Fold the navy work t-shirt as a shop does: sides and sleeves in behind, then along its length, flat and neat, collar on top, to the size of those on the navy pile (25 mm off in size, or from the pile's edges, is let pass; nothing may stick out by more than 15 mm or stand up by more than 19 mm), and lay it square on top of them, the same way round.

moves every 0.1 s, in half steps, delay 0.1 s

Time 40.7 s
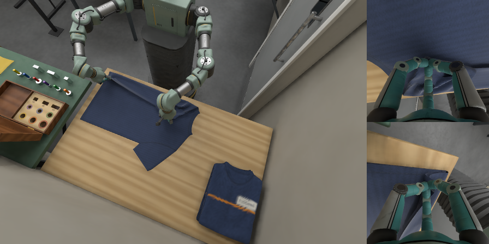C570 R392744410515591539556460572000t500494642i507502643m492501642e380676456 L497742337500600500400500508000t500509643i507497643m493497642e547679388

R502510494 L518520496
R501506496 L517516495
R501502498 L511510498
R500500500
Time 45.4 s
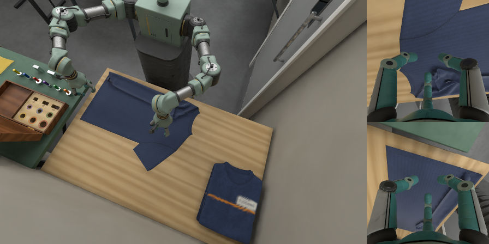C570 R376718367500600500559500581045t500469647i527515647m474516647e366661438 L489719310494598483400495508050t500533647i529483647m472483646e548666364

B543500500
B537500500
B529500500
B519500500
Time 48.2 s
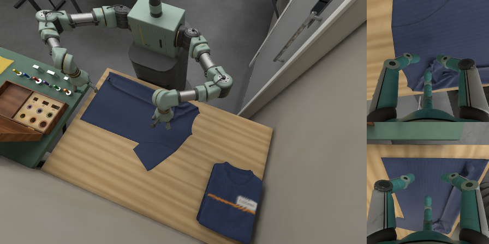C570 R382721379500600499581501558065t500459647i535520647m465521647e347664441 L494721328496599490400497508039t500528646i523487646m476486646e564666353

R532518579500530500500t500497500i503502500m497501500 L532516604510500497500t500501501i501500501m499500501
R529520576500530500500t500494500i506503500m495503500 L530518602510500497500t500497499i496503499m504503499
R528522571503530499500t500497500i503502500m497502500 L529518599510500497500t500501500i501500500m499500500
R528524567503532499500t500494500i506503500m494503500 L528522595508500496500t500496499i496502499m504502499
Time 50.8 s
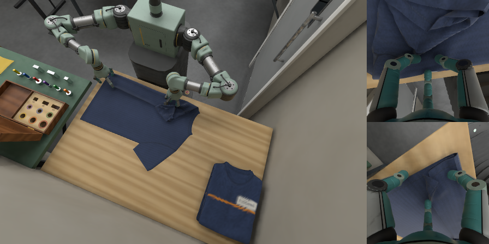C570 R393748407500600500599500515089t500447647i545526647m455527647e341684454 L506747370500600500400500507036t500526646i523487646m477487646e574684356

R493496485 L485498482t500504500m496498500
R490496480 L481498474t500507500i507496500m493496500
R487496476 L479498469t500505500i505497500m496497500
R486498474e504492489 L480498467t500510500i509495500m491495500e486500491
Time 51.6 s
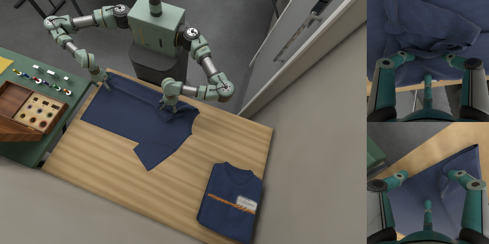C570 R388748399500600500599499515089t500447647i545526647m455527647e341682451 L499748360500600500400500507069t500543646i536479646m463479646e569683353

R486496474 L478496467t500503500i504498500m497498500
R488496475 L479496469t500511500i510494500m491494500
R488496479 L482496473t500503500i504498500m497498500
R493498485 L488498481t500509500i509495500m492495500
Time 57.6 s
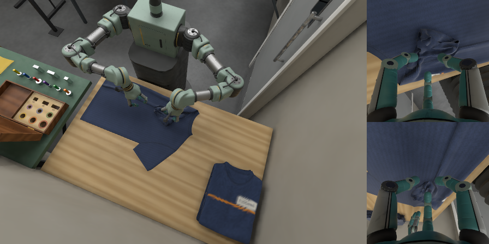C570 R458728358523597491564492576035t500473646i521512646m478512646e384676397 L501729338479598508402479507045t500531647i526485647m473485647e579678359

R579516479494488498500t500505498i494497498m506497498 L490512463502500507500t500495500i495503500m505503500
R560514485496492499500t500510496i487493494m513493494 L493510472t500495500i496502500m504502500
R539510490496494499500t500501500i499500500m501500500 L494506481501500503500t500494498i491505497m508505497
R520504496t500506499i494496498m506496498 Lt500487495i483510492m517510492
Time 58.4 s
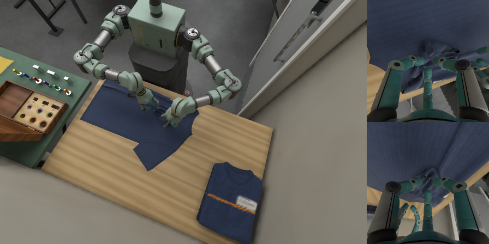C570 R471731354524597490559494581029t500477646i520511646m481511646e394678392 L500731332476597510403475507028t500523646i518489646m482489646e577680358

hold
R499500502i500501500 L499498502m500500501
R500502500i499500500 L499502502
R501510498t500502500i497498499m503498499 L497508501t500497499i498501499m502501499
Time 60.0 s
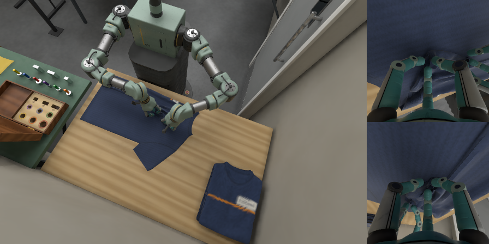C570 R474747350524597490559494581021t500481646i516509646m484509646e399688390 L498745331476597510403475507021t500519647i516491646m484491646e575686357

hold
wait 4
R497496503
hold
hold
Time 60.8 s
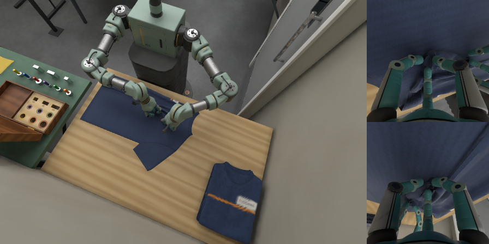C570 R474747350524597490559494581022t500481646i516509646m483509647e398688390 L498745331476597510403475507023t500520647i517490647m483490647e575686357

hold
L496498505
R499498502t500503501i498499501m502499500 L497502509t500499500i499500500m501500500
Rt500505498i494497497m507496496 L496504511t500493497i491505496m508505496
R501500503t500502500i498499500m502499500 L496504511t500487494i484510491m516509491
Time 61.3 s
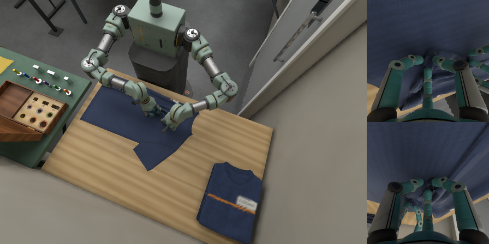C570 R474747350524597490559494581018t500483647i515508646m485508646e398688390 L498746331476597510403475507020t500518646i515491646m485491646e575687357

Lt500484492i480512488m520512488
Rt500499501 Lt500490495i487508492m513508492
Lt500495498i495503498m506504497
Rt500503500i498499500m502499500 Lt500493497i494503497m508505496
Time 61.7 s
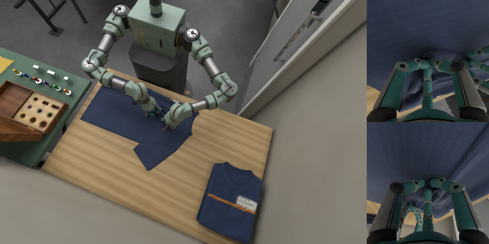C570 R474747350524597490559494581016t500484646i514508646m486508647e399688390 L497746332476597510403475507000t500510643i505499641m494495642e575687357

Rt500505498i494497497m507496497 Lt500486493i486508490m516510489
Rt500502500i498499500m502499500 Lt500484491i483508488m518512486
Rt500505498i494496497m507496496 Lt500486492i485507490m517511488
Rt500508496i491495495m510494494 Lt500488493i488505492m514511490
Rt500508496 Lt500490495i490503494m512509492
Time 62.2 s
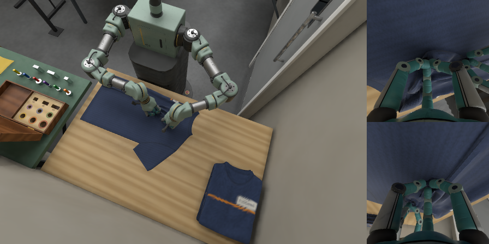C570 R474747350524597490559494581002t500490644i508504644m493504644e399688390 L497746332476597510403475507000t500509643i504500640m495495642e575687357

Rt500507497i491495495m509495495 Lt500487493i487505492m515511489
Rt500514492i482490487m517491488 Lt500481488i480509485m522515482
Rt500520487i475485479m524487480 Lt500479487i479510483m523516480
Rt500520486i474485478 Li478510483
Rt500520486m523489480
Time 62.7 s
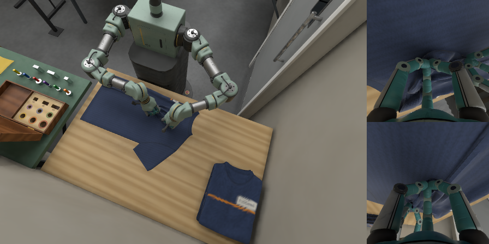C570 R474747350524597490559494581000t500492644i506504643m496500641e399688390 L497746332476597510403475507000t500509644i504500641m496495642e575687357

Rm523489481 Li478510482
Rt500521486 Lt500479486
R499494504 L501494504i477510482m523515480
R498490506 L501488504
R497482508 L503476503
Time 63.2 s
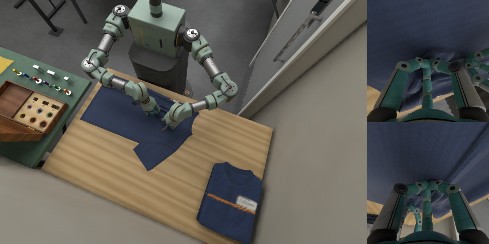C570 R474747350524597490559494581000t500492644i505503643m495500642e398688390 L497746332476597510403475507000t500508644i505500641m496496642e575687357

R499476510 L503466503t500501503i503495506m497500504
R498472512 L505460504
R498472512 L505460504t500500502i502496505m498501503
R499476510 L503466503t500495500i498499502m503503501
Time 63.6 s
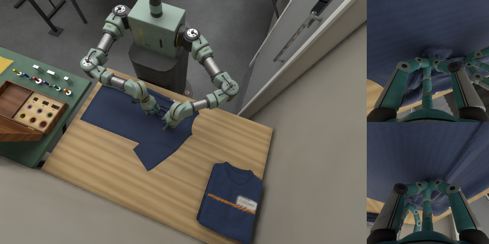C570 R474743351524597490559494581000t500492644i505503643m495500642e398685390 L498740332476597509403475507002t500510647i508496646m493495647e576684357

R499482508 L501476503t500495500i496502500m504503500
R499488504 L501486503t500496499i496502498m503502498
Lt500486492i482510488m518511488
Lt500476484i471517476m529517475
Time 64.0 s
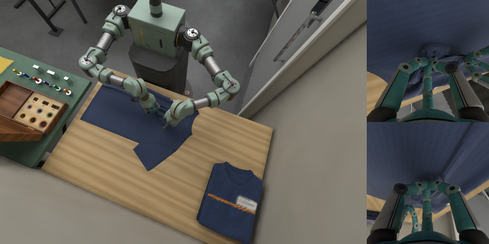C570 R474741352524597490559494581000t500492644i505503643m495500642e397684390 L499738332476597510403475507000t500508647i507496647m494496647e576683357

L499496504t500472480i466519469m534520469
Lt500473481
Lm532519470
Lt500476483i470517473m529518473
L497498503498500499500t500486491i482510486m518511486
L497502503497500497500t500503499i501499498m499500498
L497506503496500494500t500510500i508495500m491495500
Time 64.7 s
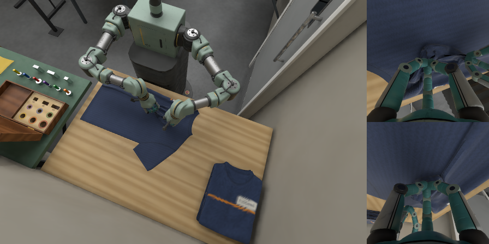C570 R474741352524597490559494581000t500492644i505503643m495500642e397684390 L499737332476597509403476507000t500506646i506497646m495497647e576683357

L494510504497500490500t500508500i507495500m492496500
L494514504496500488500t500514501i512492501m487493501
L492518506t500506501i506496501m493496501
L494524504496500492500t500509500i509495500m491495500
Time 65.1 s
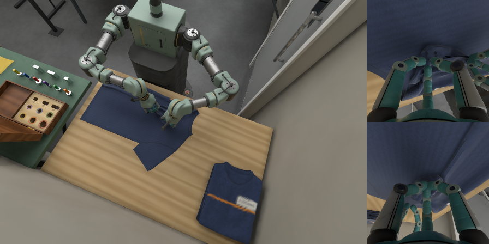C570 R474741352524597490559494581000t500492644i505503643m495500642e397684390 L498740333482598507402481507022t500520647i516491646m484491647e573683356

L494528506
L494530504
L494526504
L497518503
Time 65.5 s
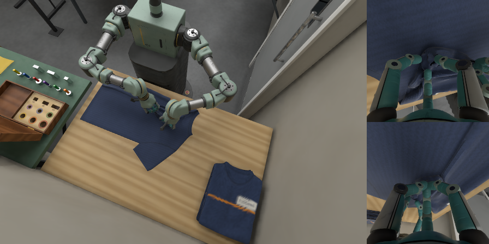C570 R474741352524597490559494581000t500492644i505503643m495500642e397684390 L497745333484598506402483507033t500525646i521488646m479488646e572685355

L497510503
hold
hold
hold
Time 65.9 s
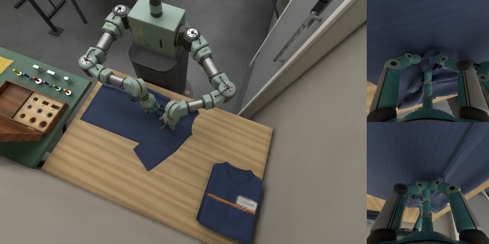C570 R474741352524597490559494581000t500492644i505503643m495500642e397684390 L497747333484598506402483507034t500525646i522488646m478488646e572686355

Lt500496499i495503499m505503499
L499498504t500486494i482510491m518510491
Lt500476488i471516482m529516482
Lt500477488i473515481m527516481
L499498502t500489496i488507493m513507493
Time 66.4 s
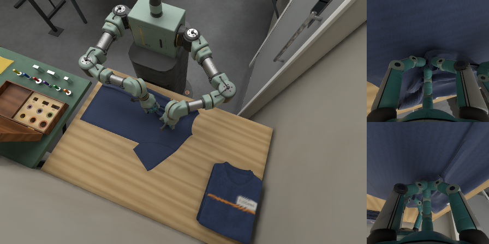C570 R474741352524597490559494581000t500492644i505503643m495500642e397684390 L497747333484598506402483507001t500511641i507497639m493497639e572686355

Lt500490496i487507493m513507493
L501500503
Lt500484491i481510487m519511486
Li481510487m519510487
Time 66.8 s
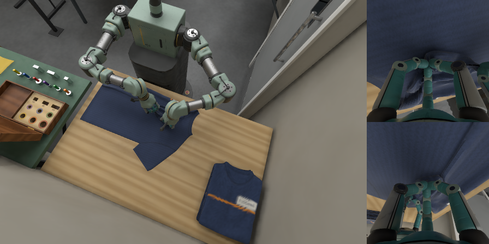C570 R474741352524597490559494581000t500492644i505503643m495500642e397684390 L497747333483598506402483507001t500511642i507497640m493497641e572686355

L499498504t500485492i483509488m517509488
Lt500482490i480512485m519512485
L499500504t500481489i479512484m520512484
Li479513483
Lt500481488i478513483m521513483
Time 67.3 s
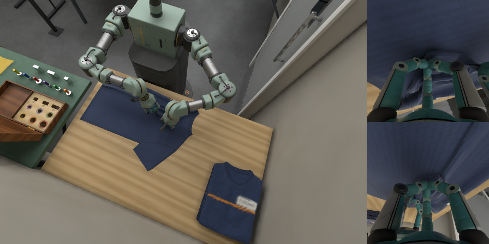C570 R474741352524597490559494581000t500492644i505503643m495500642e397684390 L497748333484598506402483507000t500509643i506496641m495496641e572686355

Li478513482
hold
Lt500480488i477514482m521513482
hold
hold
Lt500480487i477514481m522514481
L499498504
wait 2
L499498502
hold
R499496504 L499496502
R499494504 L499492502
R498490506 L499484502
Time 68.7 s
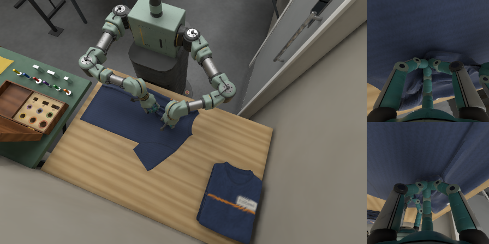C570 R474741352524597490559494581000t500492644i505503643m495500642e397684390 L497748333484598506402483507000t500509644i506496642m496496642e572686355

R499484508 L499474504501500503500
R499480510 L501462504
R497476514 L501454504501500504500
R497472516 L501448504501500504500
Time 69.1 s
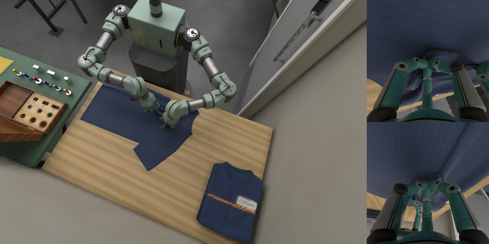C570 R474738353524597490559494581000t500492644i505503643m495500642e397682391 L497743334482598507402482507000t500509644i506496642m496496642e573684356

R497470516 L500446506502500505500e505472504
R499470516 L500444506502500505500
R499472516 L502446507502500505500
R500472517 L502446507
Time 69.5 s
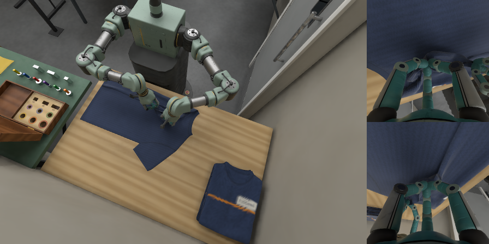C570 R473734355524597490559494581000t500492644i505503643m495500642e396679391 L497734334479598508403479507000t500509644i506496642m496496642e574680356

R500472517 L503446510503500503500
R500472517 L501448509501500503500
R500474519 L502448511
R502474520 L502448513
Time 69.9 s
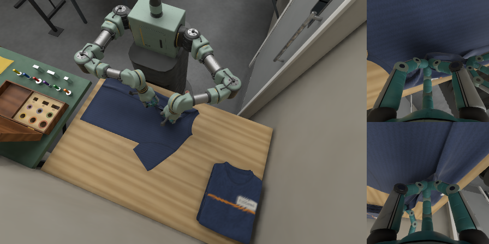C570 R474729358524597490559494581000t500492644i505503643m495500642e395676391 L498725335477597509403477507000t500509644i506496642m496496642e575676357

R504474520 L503448516
R504472520 L502448518
R504474520 L504448520
R504474520 L504448520
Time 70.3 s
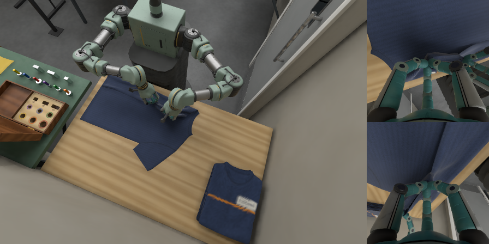C570 R474725361524597490559494581000t500492644i505503643m495500642e395674392 L498718338477597509403477507000t500509644i506496642m496496642e576672358

R505476521 L505448523
R505476521 L505450523
R505478521 L505456523
R504480518 L504462520
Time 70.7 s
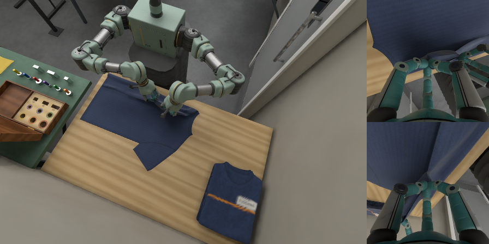C570 R475722364524597490559494581000t500492644i505503643m495500642e395671392 L499710341477597509403477507000t500509644i506496642m496496642e577668359

R503486516 L503472516
R500490511 L500480511
R500494506 L500488506
hold
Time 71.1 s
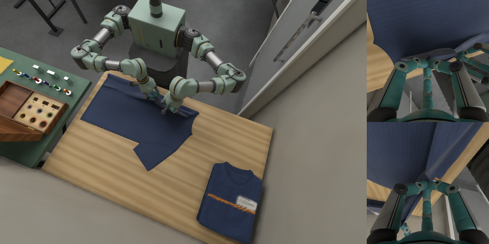C570 R476720365524597490559494581000t500492644i505503643m495500642e395670392 L500706343478597509403477507000t500509644i506496642m496496642e577667360

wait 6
L499496504
R500494506 L500492506
R501490509 L500486511
R503482516503500499500 L503474516503500499500
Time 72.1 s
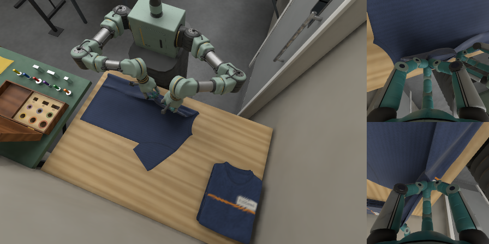C570 R476720366524597490559494581000t500492644i505503643m495500642e395670392 L500706343478597509403477507000t500509644i506496642m496496642e577666360

R504476520 L507464523
R505470527505500498500 L508454532505500498500
R508466532 L510450539505502498500
R509468535505498498500 L510450544507502498500
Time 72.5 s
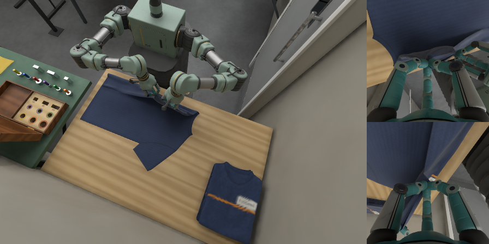C570 R477715369525597492559491580000t500492644i505503643m495500642e396668393 L501699348478597511403478506000t500509644i506496642m496496642e578663361

R508470537 L511452546507502498500
R508476537505498498500 L513458549507500498500
R510480537505500498500 L515464550507500498500
R510482537505500498500 L514468551505500498500
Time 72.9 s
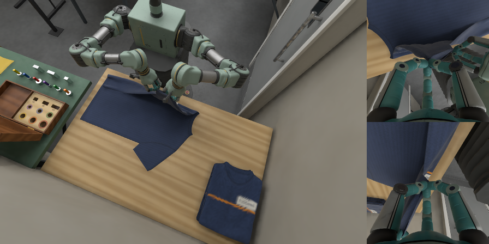C570 R479711376526596495558488581000t500492644i505503643m495500642e396666393 L504692356479597515403478506000t500509644i506496642m496496642e579660363

R510484537505500498500 L515472554506500496500
R508488539 L514474558508502496500
R510490539505498498500 L515478560
R510492539 L516484558507502498500
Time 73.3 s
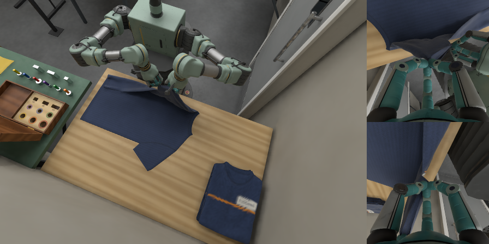C570 R481709381527596497558486580000t500492644i505503643m495500642e397665393 L506688364481596518402480506000t500509644i506496642m496496642e581659364

R510496539505498498500 L516488557507500498500
R510502537505500498500 L518498553508500496500
R510510537505500498500 L516508550508500496500
R511518536505500498500 L516520550507502498500
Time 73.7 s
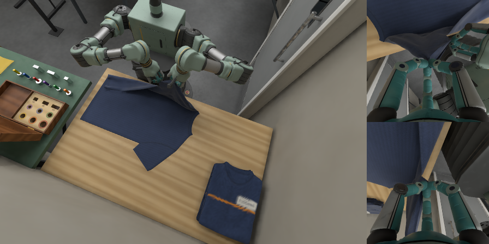C570 R483710388529596500557483580000t500492644i505503643m495500642e398667392 L510689374483596522402481505000t500509644i506496642m496496642e583659366

R511524536504500499500 L517526548507502498500
R512526534504498499500 L518532546507502498500
R510526531504498499500 L517532542505500498500
R509524529505500498500 L518536540505500498500
